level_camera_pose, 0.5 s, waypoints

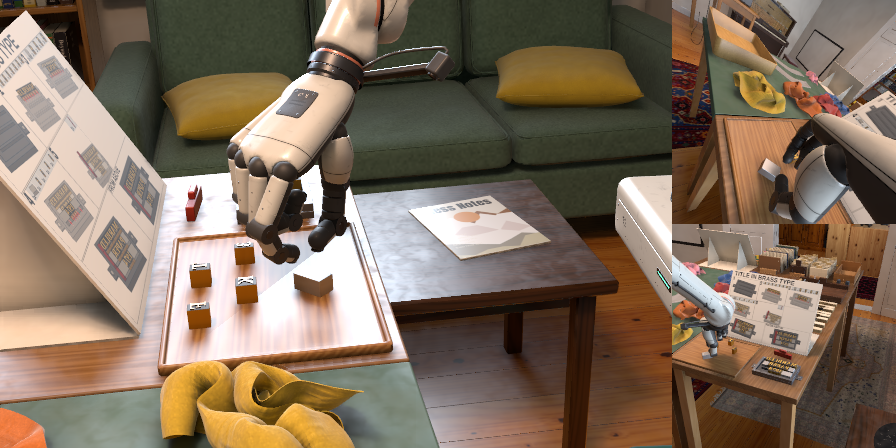R -60 435 903, -6 100 -7, -64 -9 -76, 10, tips 24 44 155, 25 89 157, 9 62 105, -14 57 94, -31 56 84. Camera 474, -2 40 91, 100 5 0
R485609476494600493436491424010t500500500i500500500m500500500r500500500l500500500

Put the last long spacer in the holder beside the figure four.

R488611472494600493436491423010i499500500l501500499
